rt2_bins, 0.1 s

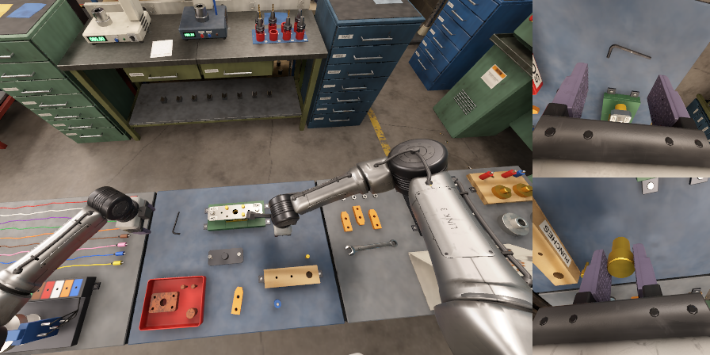R 380 -94 991, 0 0 -100, 99 -11 0, 28. L 482 365 1020, 0 0 -100, 99 -11 0, 70. Base. Camera 223 -12 1691, 45 -9 -89, -19 -98 0

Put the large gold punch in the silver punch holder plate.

0 138 143 130 128 128 128 254 128 128 128 128 128 128 65 128 128 128
